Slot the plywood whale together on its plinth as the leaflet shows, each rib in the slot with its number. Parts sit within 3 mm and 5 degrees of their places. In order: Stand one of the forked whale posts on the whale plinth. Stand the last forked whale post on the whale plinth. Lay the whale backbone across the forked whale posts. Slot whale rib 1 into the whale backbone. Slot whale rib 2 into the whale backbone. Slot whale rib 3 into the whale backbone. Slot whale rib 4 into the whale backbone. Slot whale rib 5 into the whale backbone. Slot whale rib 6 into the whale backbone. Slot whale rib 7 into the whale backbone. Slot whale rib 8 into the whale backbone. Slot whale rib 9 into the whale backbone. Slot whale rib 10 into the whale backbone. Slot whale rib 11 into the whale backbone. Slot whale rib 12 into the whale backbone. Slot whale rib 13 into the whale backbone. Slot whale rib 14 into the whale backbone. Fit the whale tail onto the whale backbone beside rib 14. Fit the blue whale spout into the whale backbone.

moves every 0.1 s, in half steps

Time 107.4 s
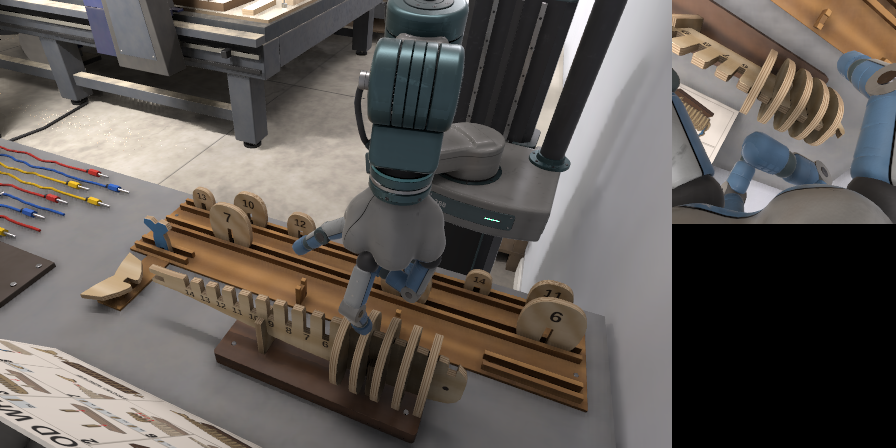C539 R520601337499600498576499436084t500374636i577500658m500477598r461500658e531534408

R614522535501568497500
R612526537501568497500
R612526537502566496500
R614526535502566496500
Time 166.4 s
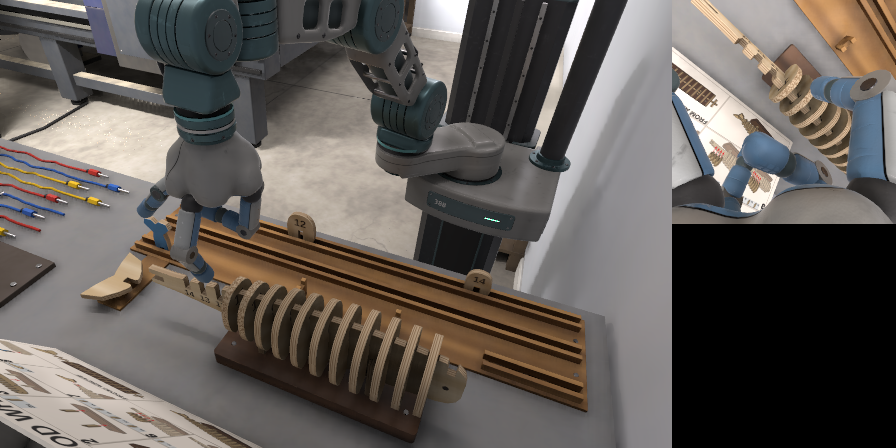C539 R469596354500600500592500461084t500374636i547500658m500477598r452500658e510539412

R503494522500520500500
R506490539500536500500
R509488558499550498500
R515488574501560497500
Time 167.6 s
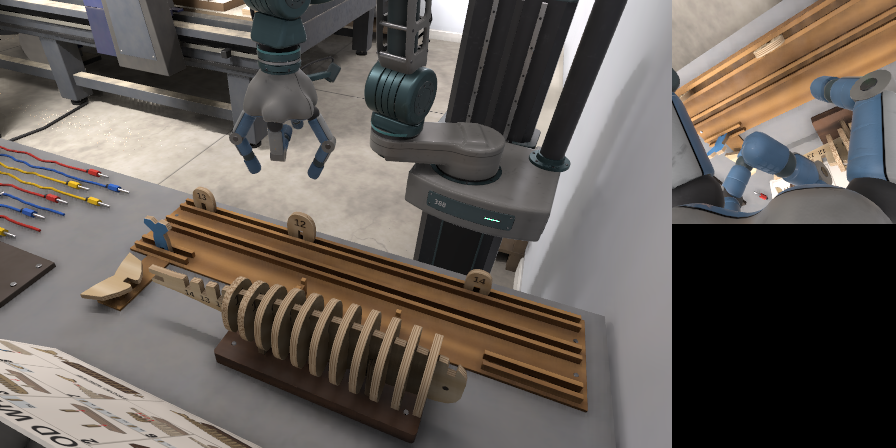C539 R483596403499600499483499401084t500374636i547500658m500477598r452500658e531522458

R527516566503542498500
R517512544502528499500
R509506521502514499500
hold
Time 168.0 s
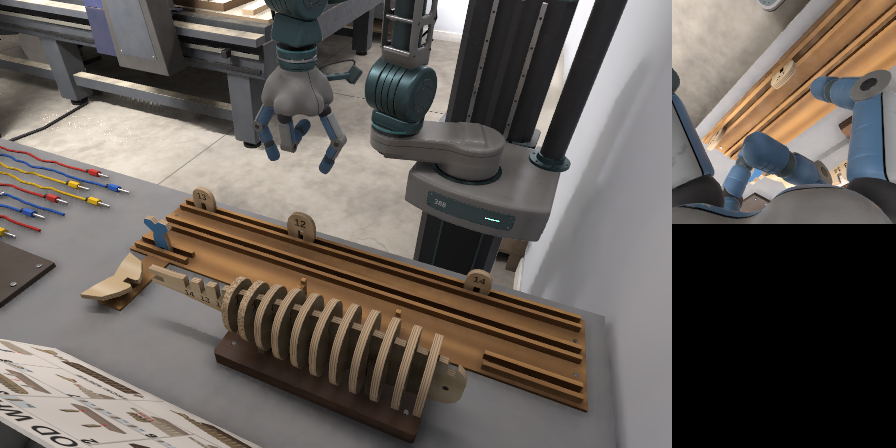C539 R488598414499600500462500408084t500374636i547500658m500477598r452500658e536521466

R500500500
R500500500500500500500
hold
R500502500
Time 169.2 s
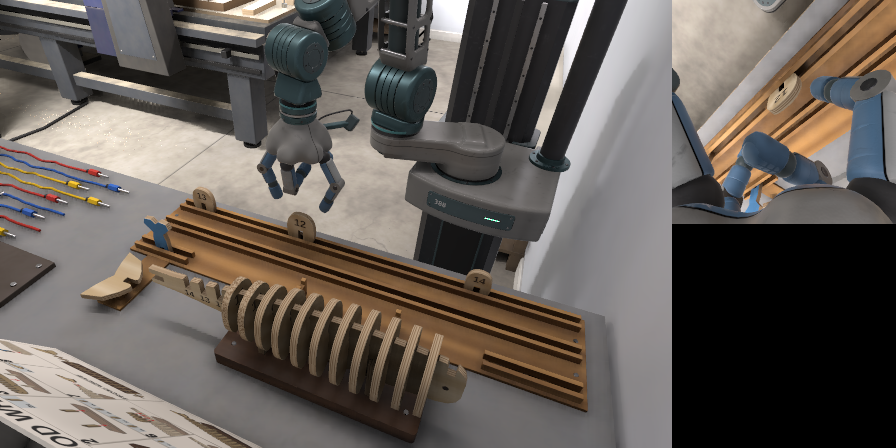C539 R488620413500600500461500408084t500374636i547500658m500477598r452500658e531522460

R501522502
hold
R500500500
hold
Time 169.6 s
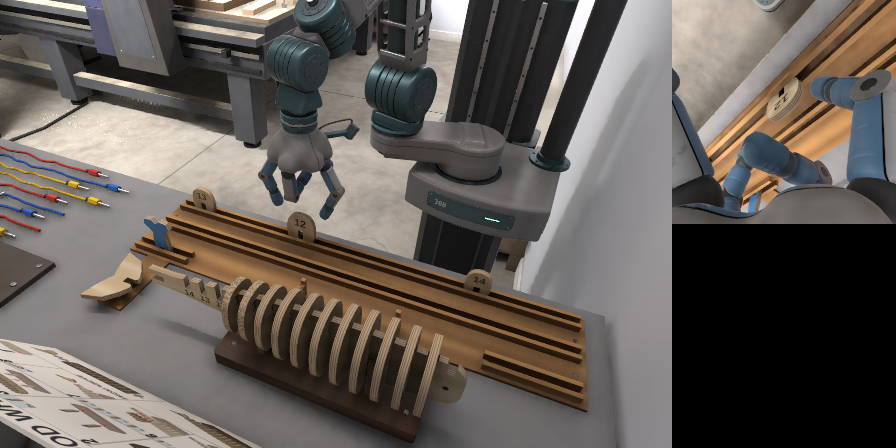C539 R488623414500600500461500408084t500374636i547500658m500477598r452500658e530522460

hold
R502514499
R502530499
R500540500
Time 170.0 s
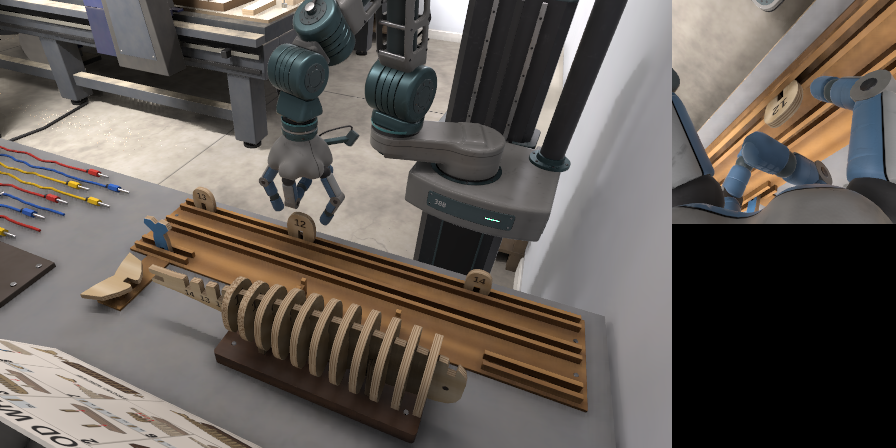C539 R488627413500600500461500408084t500374636i547500658m500477598r452500658e529522458

R500540500
R500538500
R500530500
R500518500
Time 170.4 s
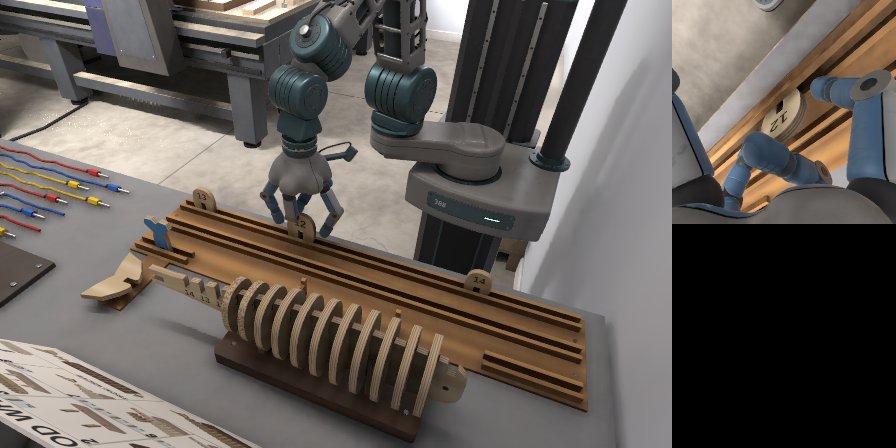C539 R488634413500600500461500408084t500374636i547500658m500477598r452500658e526523454

hold
hold
hold
Ri490500501r510500501
hold
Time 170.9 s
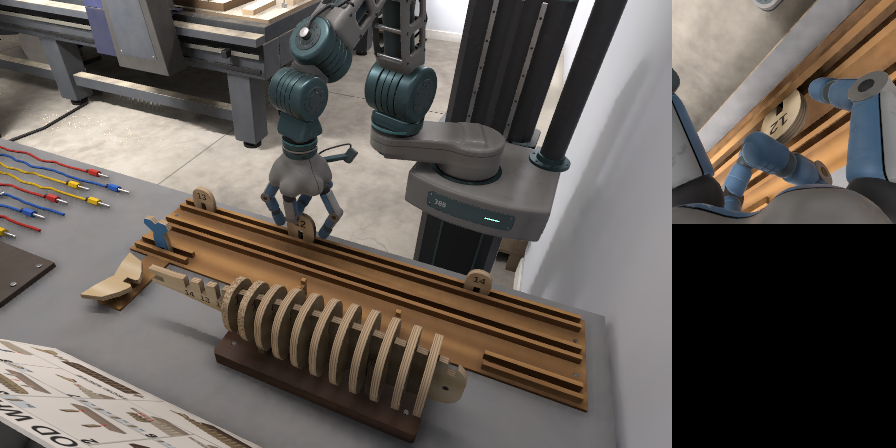C539 R488635413500600500461500408084t500374636i543500658m500477598r457500658e525523454

Ri490500500r511500500
Ri488500499r511500499
Ri490500499
Ri488500499r512500498
Ri487500498r514500497
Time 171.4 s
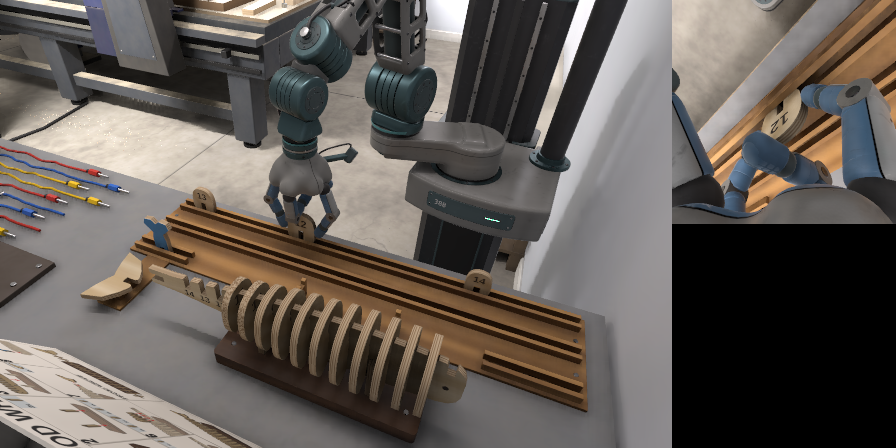C539 R488635413500600500461500408084t500374636i536500659m500477598r463500659e525523454

Rr515500496
Rr517500495
Rr517500494
Rr517500494
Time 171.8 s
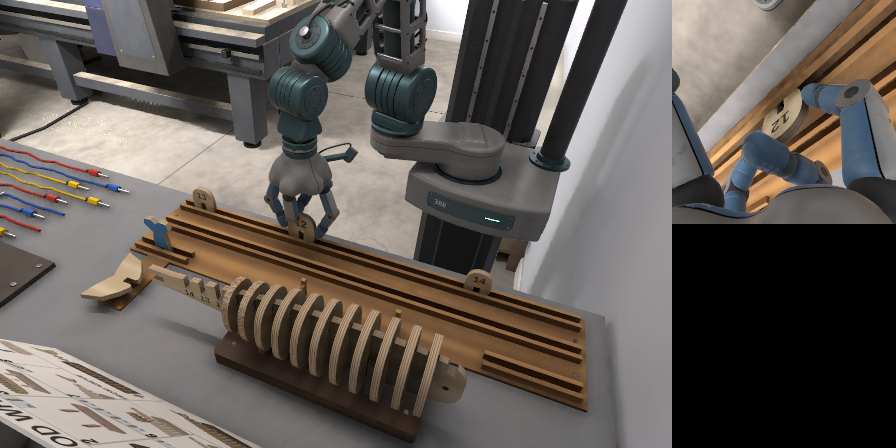C539 R488634413500600500461500408084t500374636i537500660m500477598r465500659e525523454

hold
hold
R501480502
R499454498500498500500
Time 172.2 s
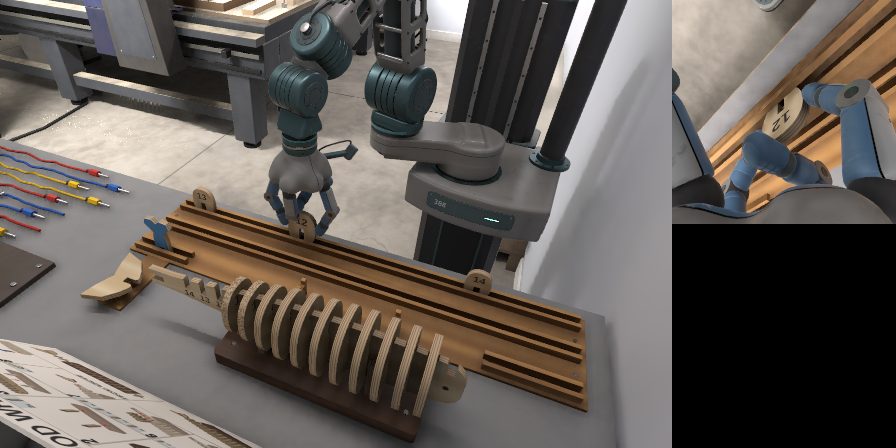C539 R488632413500600500461500408084t500374636i537500661m500477598r466500659e526523455

R494428483500488500500
R486418464502474499500
R475432440502454499500e487504480
R467452424500440500500
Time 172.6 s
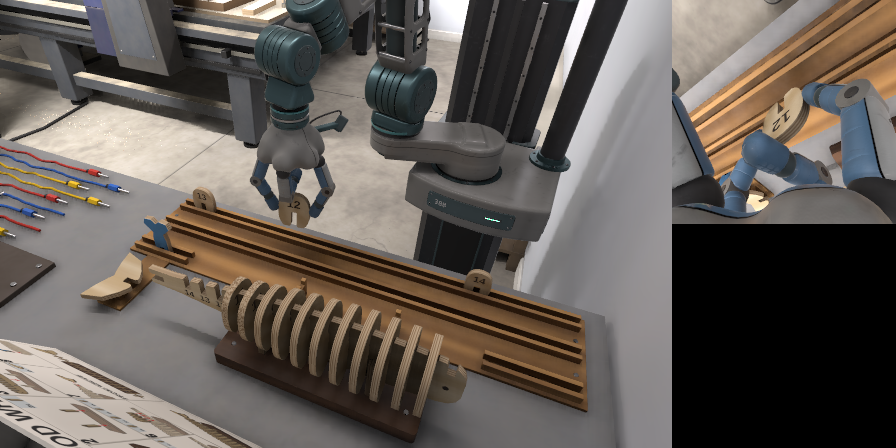C539 R484617405500600500484500401084t500374636i538500661m500477598r466500659e528522456

R465464418500434500500
R465464413500434500500
R465464413500434500500
R464466416500434500500
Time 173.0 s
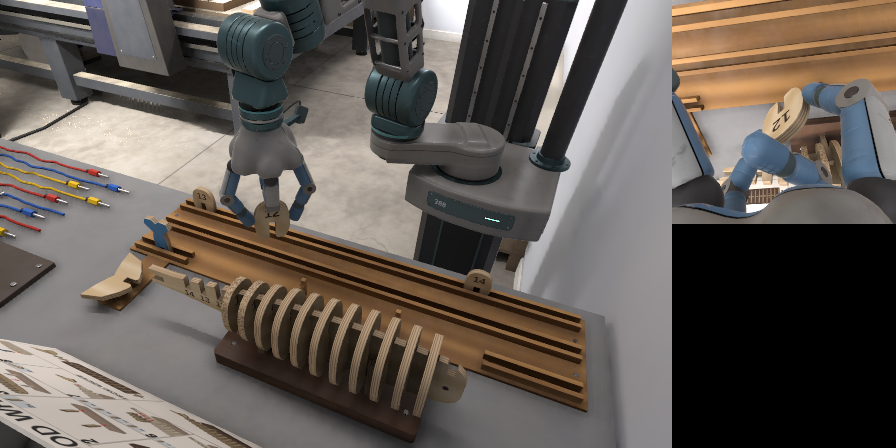C539 R476609387501600500532500405084t500374636i538500661m500477598r466500659e521526443

R463466414498434501500
R465466413498434501500
R466464415498434501500
R465466418498436501500
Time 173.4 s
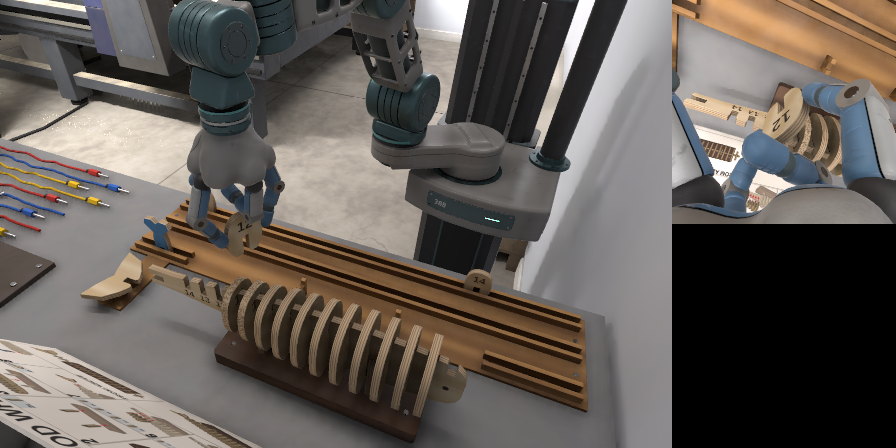C539 R469601369501600500573499432084t500374636i538500661m500477598r466500659e514532428

R467468421499440503500
R470474429501446502500
R481496448500462500500
R489518472498478501500
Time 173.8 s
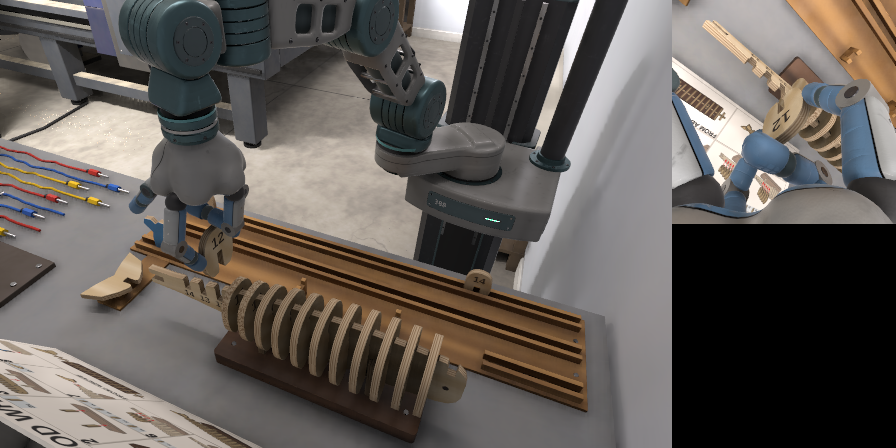C539 R463598357501600501592500460084t500374636i538500661m500477598r466500659e508540413

R495518492
R499504498498498501500
hold
hold
R500500500
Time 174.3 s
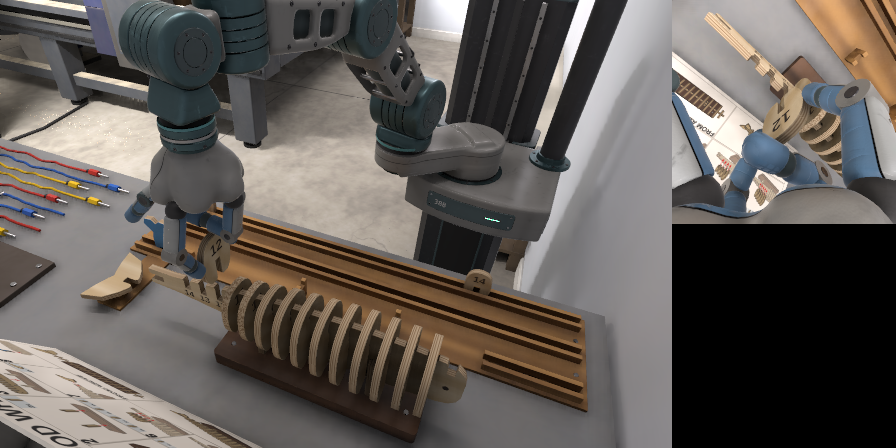C539 R463600356500600500592500462084t500374636i538500661m500477598r466500659e508541412

R499510498502500499500
R499526498505500497500e498508482
R499542498505502497500
R499550498503502498500
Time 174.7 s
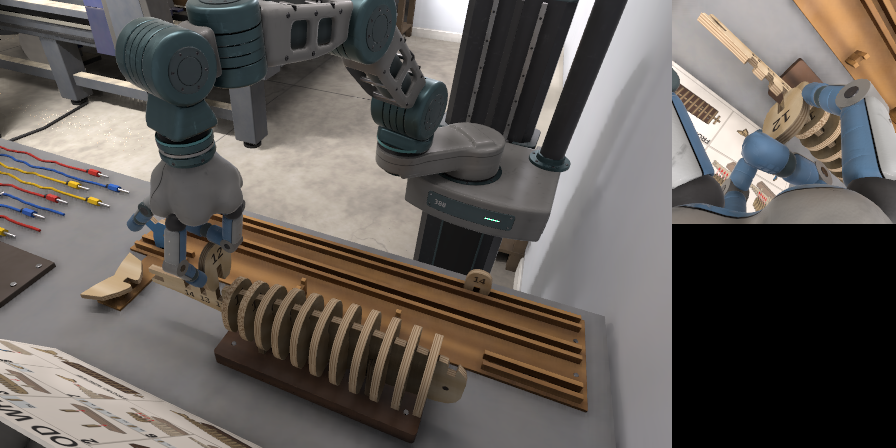C539 R463605356502600503592499461084t500374636i538500661m500477598r466500659e507542410

R498546501
R498538501
R502534499
R500532500
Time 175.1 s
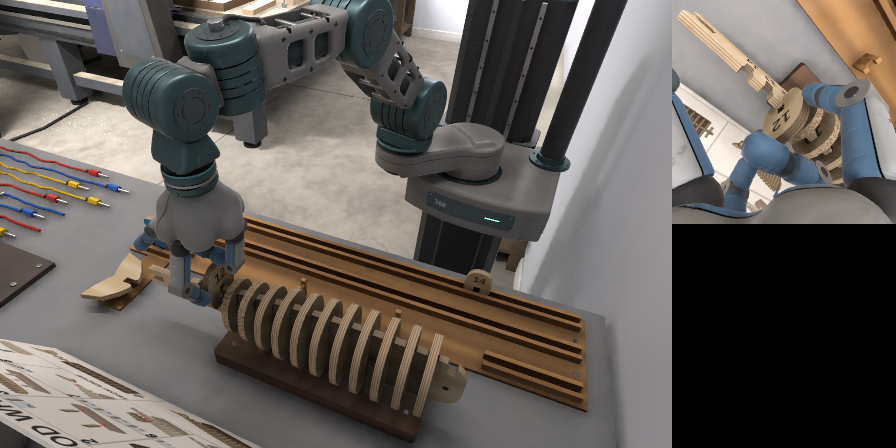C539 R462613356502600503592499461084t500374636i538500661m500477598r466500659e506544409

R498534501
R500536500
R500528500
R500514500
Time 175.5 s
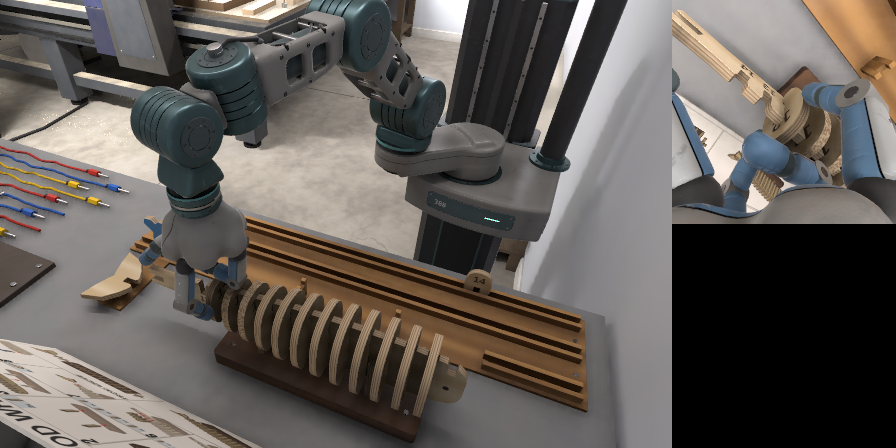C539 R462620356502600503592499461084t500374636i538500661m500477598r466500658e506545409

hold
hold
Ri504500500r489500500
Ri506500500r490500499
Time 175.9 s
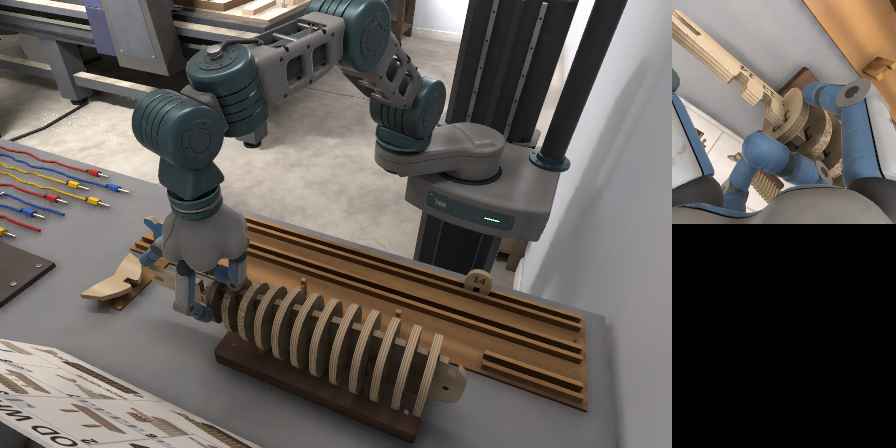C539 R462621356502600503592499461084t500374636i539500661m500477598r462500658e506545409

Ri507500500r491500499
Ri503500500r494500500
Ri500500498r499500500
hold
Ri500500498
Ri500500498r501500500
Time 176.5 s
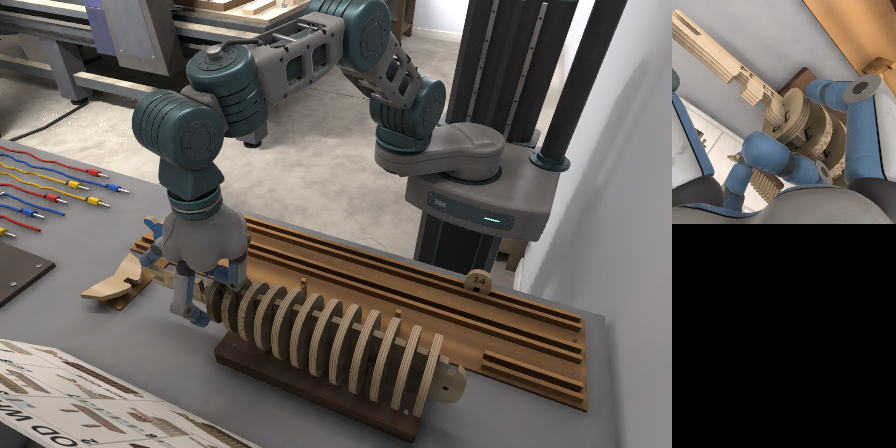C539 R462621356502600503592499461084t500374636i542500659m500477598r456500658e506545409

hold
hold
R500478500i501500500
R499454503
R492440524500512500500
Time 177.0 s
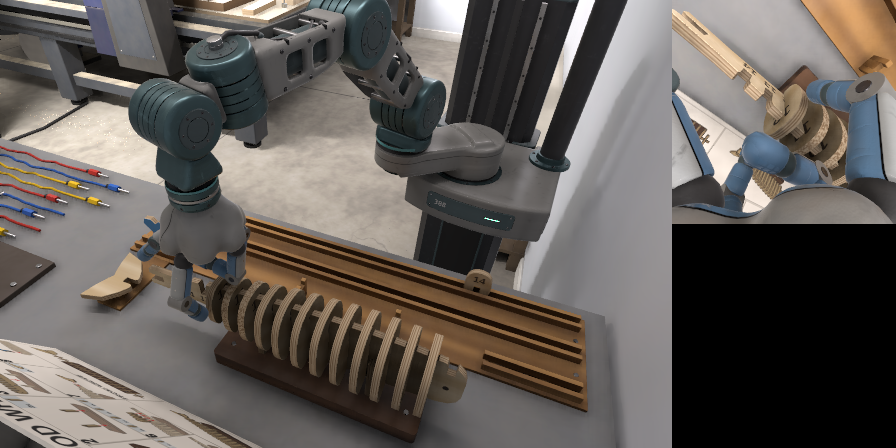C539 R462616356502600503592499461084t500374636i543500658m500477598r456500658e506544410

R482444553501528502500
R469474585501546502500
R464506602501558502500
R461522612501564502500
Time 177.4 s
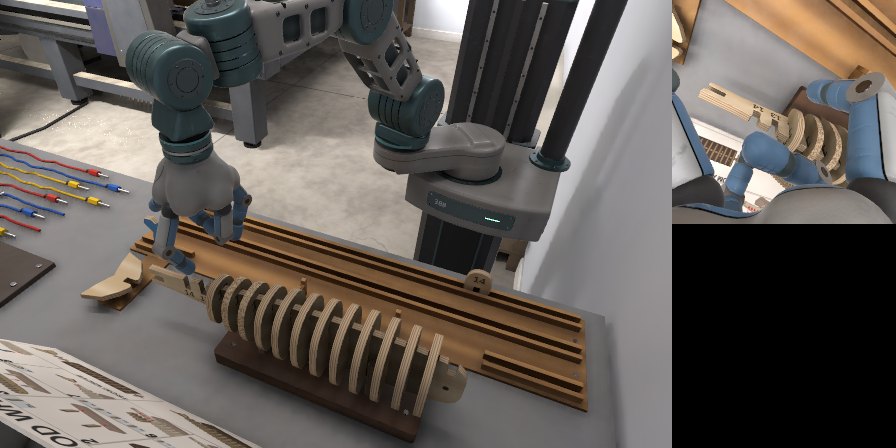C539 R457611371502600503576500435084t500374636i543500658m500477598r456500658e506537421

R461524612499564503500
R461524612499564503500
R461526612498564501500
R461526612500562500500
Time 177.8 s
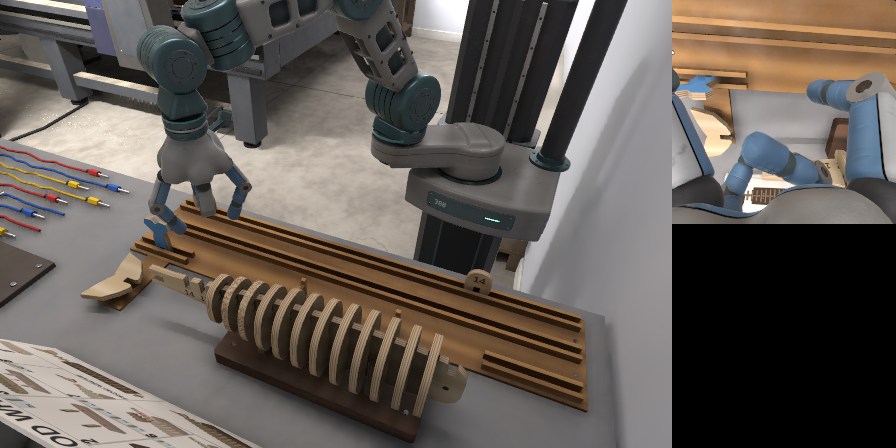C539 R449616395501600501538501408084t500374636i543500658m500477598r456500658e505533435

R461526612500562500500e486496562
R461524612501564502500
R461524612499564503500
R462522603499558503500
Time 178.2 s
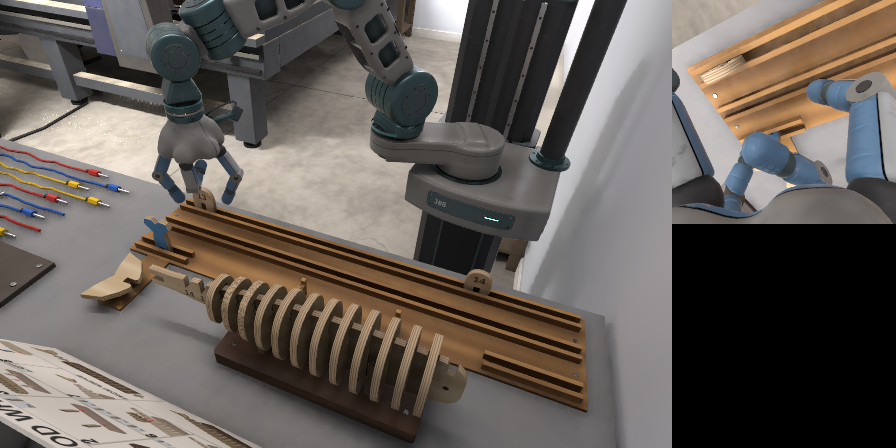C539 R441621419500600500493501400084t500374636i543500658m500477598r456500658e502532447

R468520593500552500500
R474516574500540500500
R482512550500528500500
R492506524501514502500
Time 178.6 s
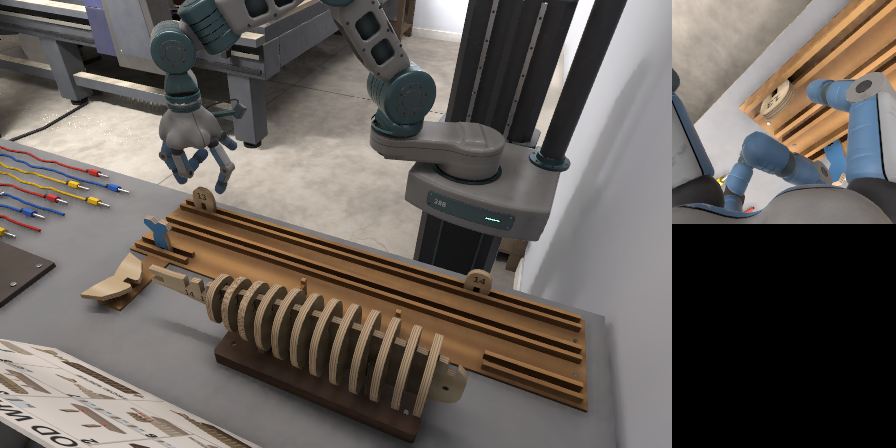C539 R436625435501600500463500407084t500374636i543500658m500477598r456500658e499533454

R497502507
R500500500500500500500
hold
hold
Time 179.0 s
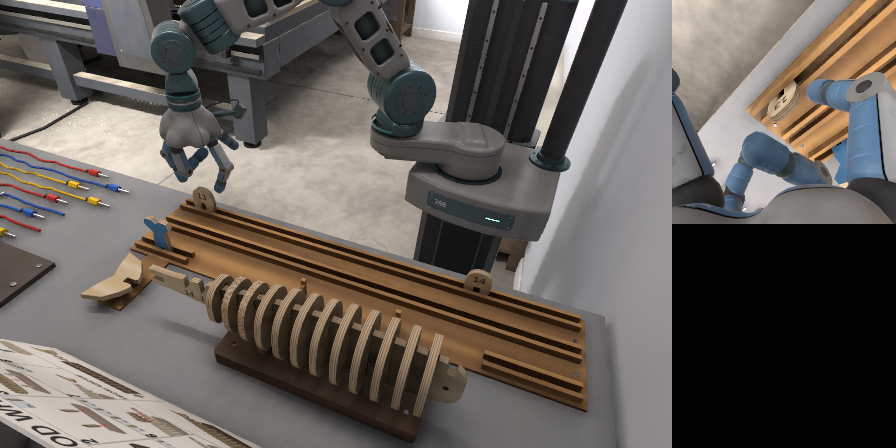C539 R435625436500600500461500408084t500374636i543500658m500477598r456500658e499533455

hold
R501514497
R502528499
R500538500
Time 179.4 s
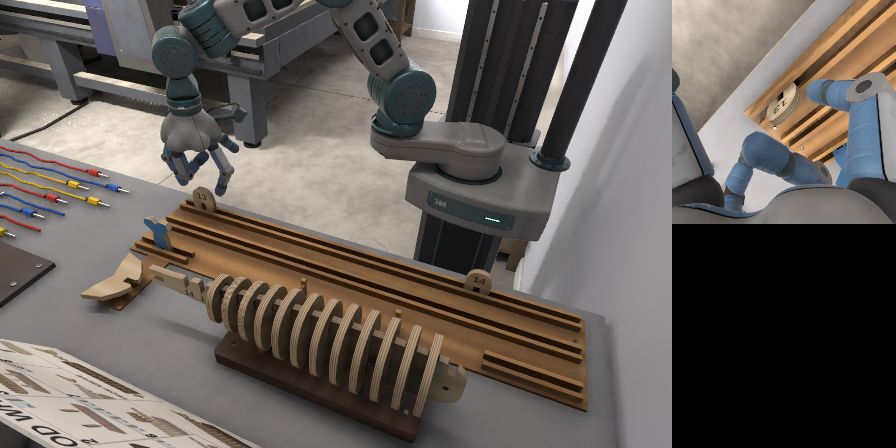C539 R435628436500600500461500408084t500374636i543500658m500477598r456500658e498534454

R500538500
R500536500
R500530500
hold
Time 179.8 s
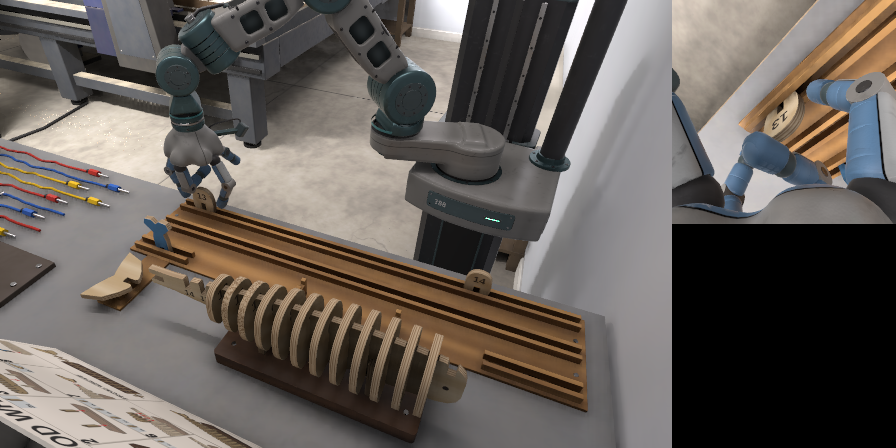C539 R435636436501600500461500408084t500374636i543500658m500477598r456500658e496536454

R500506500
hold
hold
hold
Ri491500501r509500501
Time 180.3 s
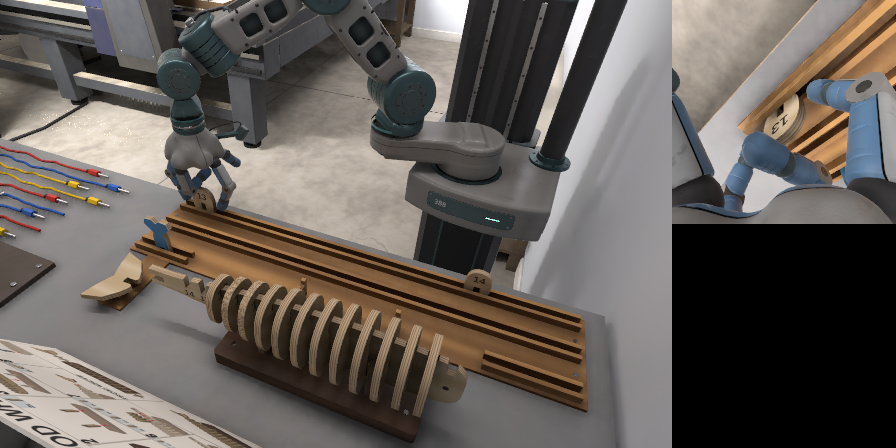C539 R435636436500600500461500408084t500374636i543500658m500477598r457500658e496536454

hold
Ri490500500r510500500
Ri489500499r511500499
Rr509500499
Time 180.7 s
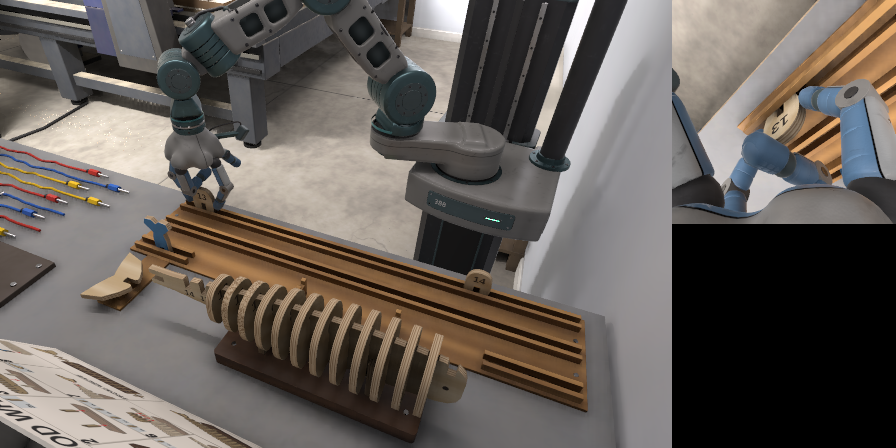C539 R435636436500600500461500408084t500374636i533500659m500477598r467500659e496536454

Ri488500498r512500498
Ri486500497r514500497
Ri484500495r516500495
Ri483500494r517500494
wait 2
R500478500
R501452497500498500500
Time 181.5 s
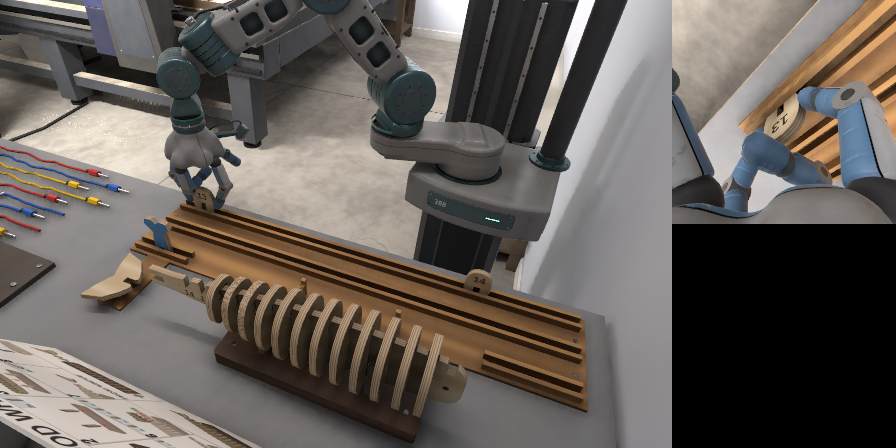C539 R435636436500600500461500408084t500374636i532500660m500477598r468500660e496536454

R505426482500490500500
R512414463500480500500
R520428432500460500500
R528450403500444500500
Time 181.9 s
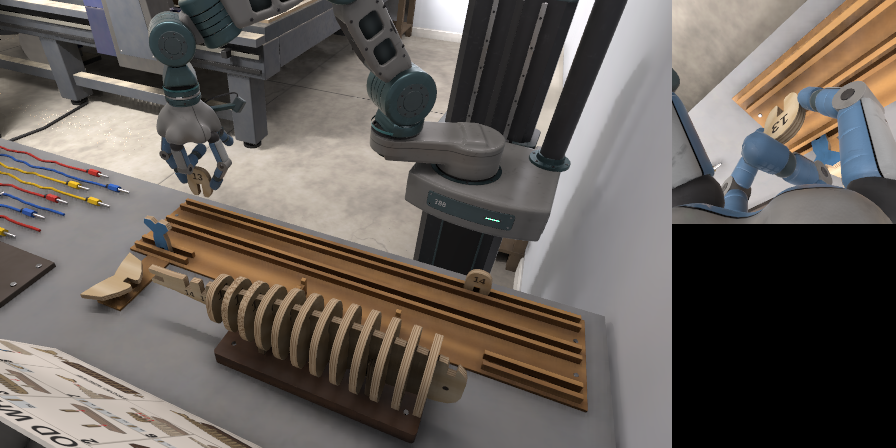C539 R437619428500600500476500403084t500374636i532500660m500477598r468500660e502532452

R532466388502434499500
R533468385500432500500
R532470388500434500500
R532472388500434500500e502514448
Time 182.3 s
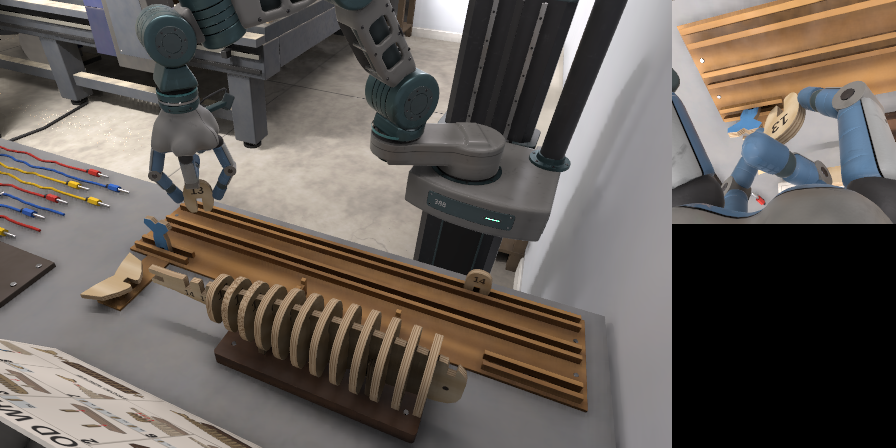C539 R444612405500600500524500403084t500374636i532500660m500477598r468500660e505532441

R533472385500434500500
R532472388500434500500
R532470388499434498500
R532472388499434498500
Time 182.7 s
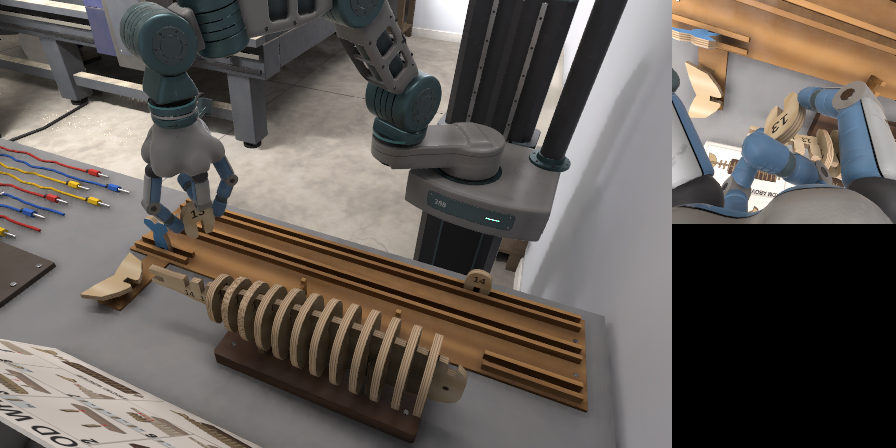C539 R450606381500600500567500425084t500374636i532500660m500477598r468500660e505536428

R530474397500438500500
R527478406498446501500
R521490429498460501500
R511504459500476500500
